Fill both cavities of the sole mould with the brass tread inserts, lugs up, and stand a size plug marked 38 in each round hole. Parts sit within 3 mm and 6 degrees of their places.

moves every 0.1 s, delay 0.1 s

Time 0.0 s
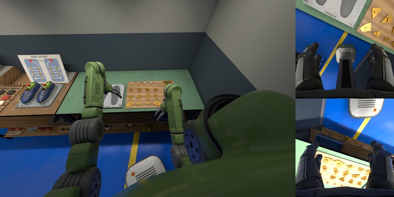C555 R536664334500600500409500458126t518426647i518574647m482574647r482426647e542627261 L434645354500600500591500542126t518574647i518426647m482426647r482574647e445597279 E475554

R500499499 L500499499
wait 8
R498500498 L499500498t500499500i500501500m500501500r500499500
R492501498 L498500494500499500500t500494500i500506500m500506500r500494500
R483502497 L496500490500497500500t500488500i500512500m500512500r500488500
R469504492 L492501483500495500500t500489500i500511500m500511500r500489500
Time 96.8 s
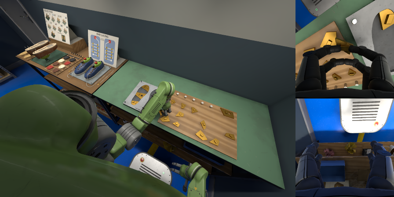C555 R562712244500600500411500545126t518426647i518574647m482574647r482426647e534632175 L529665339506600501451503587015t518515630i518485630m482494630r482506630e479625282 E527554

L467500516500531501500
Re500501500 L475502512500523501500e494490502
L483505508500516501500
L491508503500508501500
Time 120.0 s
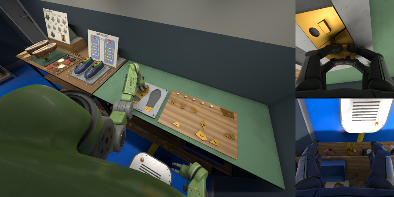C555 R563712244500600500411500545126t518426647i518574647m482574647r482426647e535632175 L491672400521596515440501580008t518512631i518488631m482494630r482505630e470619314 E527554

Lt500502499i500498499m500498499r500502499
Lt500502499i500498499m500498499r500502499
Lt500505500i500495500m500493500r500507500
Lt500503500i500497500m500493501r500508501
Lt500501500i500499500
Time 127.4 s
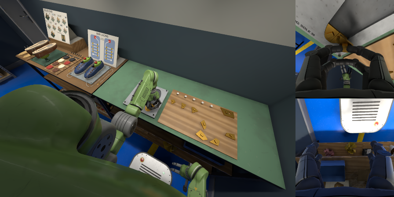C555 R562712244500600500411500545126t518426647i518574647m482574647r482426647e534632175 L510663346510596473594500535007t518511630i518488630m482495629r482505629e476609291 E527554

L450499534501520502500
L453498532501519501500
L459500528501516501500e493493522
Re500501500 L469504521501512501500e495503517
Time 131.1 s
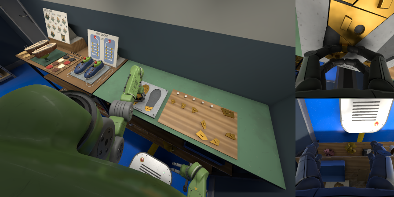C555 R563711244500600500411500545126t518426647i518574647m482574647r482426647e534631175 L483672366498596473600501497011t518513630i518486631m482493629r482507630e471607306 E527554

Lt500505500i500495500m500494500r500506500
Lt500505500m500493500r500508500
Lt500505501m500494501
Lr500504501
L500499499m500498501
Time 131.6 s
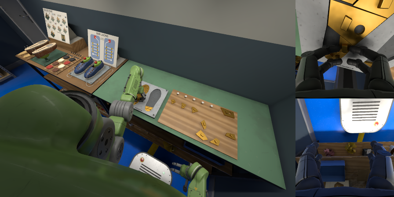C555 R563711244500600500411500545126t518426647i518574647m482574647r482426647e534631175 L483672366498596473600501497020t518517630i518482630m482486630r482514630e471607306 E527554

L500496499i500501500
L500491499i500502500
L500484499t500498500
L500480499t500497499i500502500
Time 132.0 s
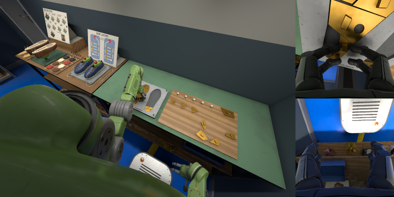C555 R563711244500600500411500545126t518426647i518574647m482574647r482426647e534631175 L483670365498596473600501497021t518519631i518482631m482484631r482516631e471606306 E527554

L500482499
L500487499
Lt500499500
hold
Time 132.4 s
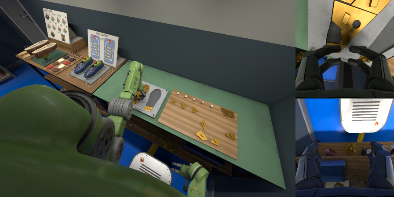C555 R563711244500600500411500545126t518426647i518574647m482574647r482426647e534631175 L483663365498596474600501497017t518517630i518484630m482484631r482516631e471602306 E527554

hold
B501497500
B503489500
B506478500
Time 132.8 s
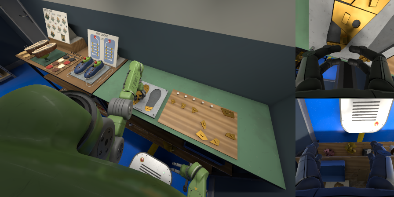C555 R563711244500600500411500545126t518426647i518574647m482574647r482426647e535631175 L483663365498596473600501497016t518516630i518484630m482484631r482516631e472601306 E527554

L503498498 B508467501
B511457501
B514448500
B515442500
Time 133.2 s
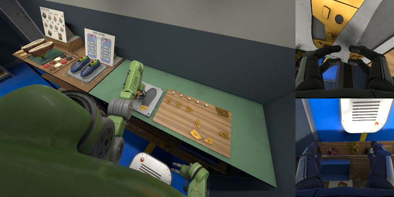C555 R564711244500600500411500545126t518426647i518574647m482574647r482426647e535631174 L484663365498596473600501497016t518516630i518484630m482484631r482516631e473601305 E527554

B516439501
B516438501
B516439501
B515442500
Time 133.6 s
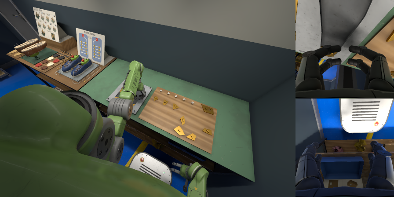C555 R562711244500600500411500545126t518426647i518574647m482574647r482426647e534631175 L482663365498596473600501497016t518516630i518484630m482484631r482516631e471601306 E527554

B514447500
B512454500
L498500500 B510463501
B507474501
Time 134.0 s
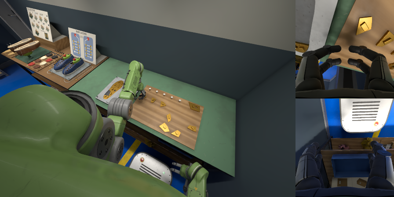C555 R562711244499600500411500545126t518426647i518574647m482574647r482426647e533631175 L482662365497596473600502497016t518516630i518484630m482484631r482516631e470601306 E527554

B503486500
hold
hold
hold
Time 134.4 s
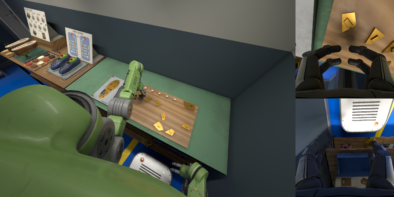C555 R561711244499600500411500545126t518426647i518574647m482574647r482426647e533631175 L481662366497596473600502497016t518516630i518484630m482484631r482516631e469601306 E527554

hold
hold
hold
hold
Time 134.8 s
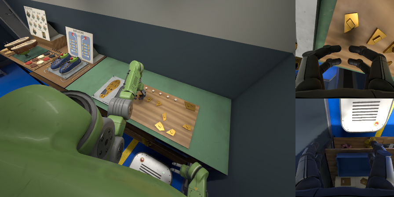C555 R563711244500600500411500545126t518426647i518574647m482574647r482426647e535631175 L483663365498596473600501497016t518516630i518484630m482484631r482516631e472601306 E527554

hold
hold
L504499495t500502500i500498500m500498500r500502500
L511499490501500500500
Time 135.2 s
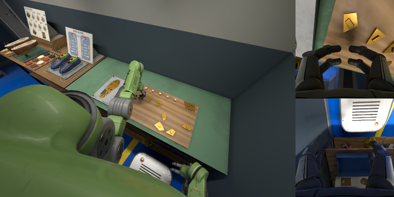C555 R563711244500600500411500545126t518426647i518574647m482574647r482426647e535631175 L483663366498596473600501497016t518516630i518484630m482484631r482516631e471601306 E527554

L521500483503501500500t500501500
L530500476504501500500
L538500469505501499500
Re500500501 L545500463505501499500e507519467
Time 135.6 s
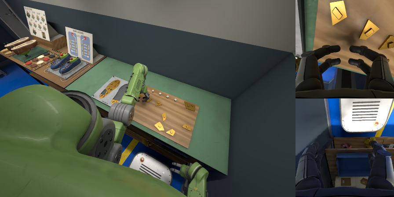C555 R563711244500600500411500545126t518426647i518574647m482574647r482426647e534631175 L491663359498597477600502496019t518517631i518482630m482483631r482517631e473604299 E527554

L547501461505502499500
L548501461506502499500
L549501461505501499500
L547501462505501498500
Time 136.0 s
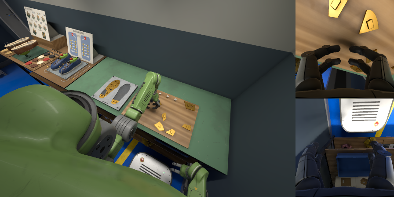C555 R562711244500600500411500545126t518426647i518574647m482574647r482426647e534631175 L509663345498599485600501494019t518517630i518482631m482482631r482518631e476611285 E527554

L541501467504501498500
L533503473503501499500
L524505481502501499500
L514507489501501499500
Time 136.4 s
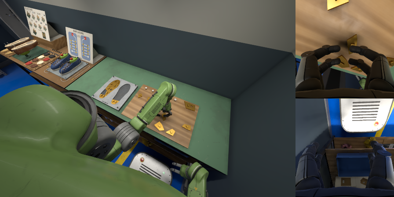C555 R562711244500600500411500545126t518426647i518574647m482574647r482426647e534631175 L529664329499600494600501492019t518517630i518482631m482482631r482518631e478616279 E527554

L506505495501500499500
hold
hold
hold
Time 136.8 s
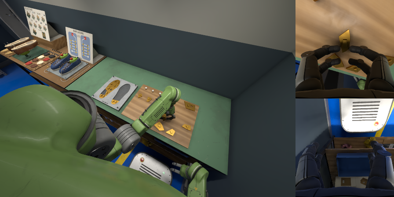C555 R562711244500600500411500545126t518426647i518574647m482574647r482426647e534631175 L533666326499600495600500492019t518517630i518482631m482482631r482518631e478618277 E527554

hold
L500500500
L500500501
hold
hold
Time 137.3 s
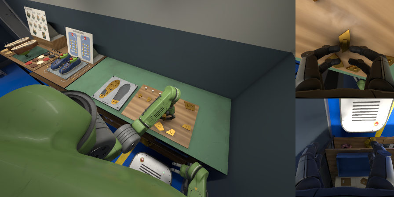C555 R562711244500600500411500545126t518426647i518574647m482574647r482426647e534631175 L533666326500600495600500492019t518517630i518482631m482482631r482518631e479618278 E527554

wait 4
L499503499
L499507499500501500500
L500513499
L500516499500501500500t500497500i500503500m500503500r500497500
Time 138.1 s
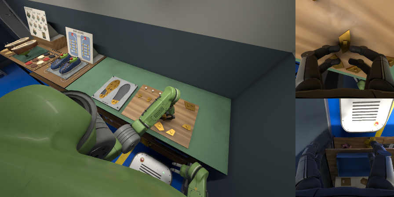C555 R562711244500600500411500545126t518426647i518574647m482574647r482426647e534631175 L533667326499600495600500491019t518517630i518482631m482482631r482518631e478618277 E527554

L499514499t500494500i500505500m500505500r500495500
L499509500i500505500m500505500r500495500
L500505500t500496500i500505500m500505500r500495500
L500503500t500502500i500501500m500505500r500495500
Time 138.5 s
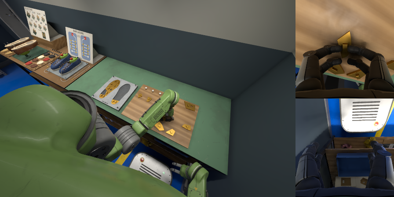C555 R562711244500600500411500545126t518426647i518574647m482574647r482426647e534631175 L533673326499600495600500490011t518513631i518486631m482486631r482514631e478621277 E527554

Lt500503500m500505500r500495500
Lm500505500r500495500
Li500499501m500505500r500495500
Lt500496499i500506498m500505497r500495497
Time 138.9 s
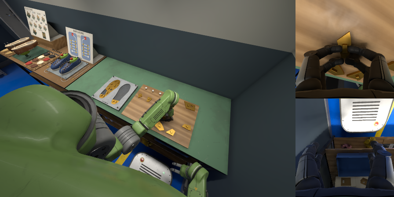C555 R563711244500600500411500545126t518426647i518574647m482574647r482426647e535631175 L533674326499600496600500490011t518514630i518487630m482492631r482508631e478622277 E527554

Lt500492496i500512494m500510492r500490492
Lt500489494i500517490m500515488r500485488
Lm500514490
Lt500489495i500517491m500515490r500484490
Lr500485491
hold
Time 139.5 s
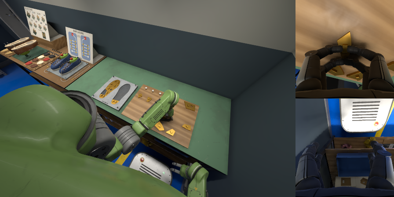C555 R563711244500600500411500545126t518426647i518574647m482574647r482426647e534631175 L533674326499600495600500490007t518511630i518488630m482495629r482505629e478622277 E527554

Lt500490494i500517490
L499496499
L499489500
L496479504500497499500
L491475509500492500500
